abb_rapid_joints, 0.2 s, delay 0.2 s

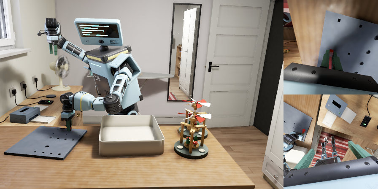R joints 138 28 -78 89 -60 115 -109, 412 -132 490, 0 0 -100, 0 -100 0, 110. L joints 68 44 -66 107 63 -93 14, 436 222 32, 0 0 -100, 67 74 0, 10. Torso joints 473. Base. Camera 871 1632 666, -56 -78 -27, -82 58 3
T_ROB_R: MoveAbsJ [138.5,27.9,-78.2,89.5,-60.2,114.5,-109.1], vmax, fine, tool0;
T_ROB_R: g_MoveTo 110.0;
T_ROB_L: MoveAbsJ [68.1,44.1,-66.1,107.2,62.6,-93.0,14.4], vmax, fine, tool0;
T_ROB_L: g_MoveTo 10.2;
Set_torso [473.3];
Set_base [0.0,0.0,0.0];

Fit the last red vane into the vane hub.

T_ROB_R: MoveAbsJ [138.3,28.0,-78.3,89.6,-60.2,114.4,-109.0], vmax, fine, tool0;
T_ROB_L: MoveAbsJ [70.3,45.1,-64.8,109.8,65.2,-96.0,16.0], vmax, fine, tool0;
T_ROB_L: g_MoveTo 0.0;
Set_base [-0.1,0.1,0.0];
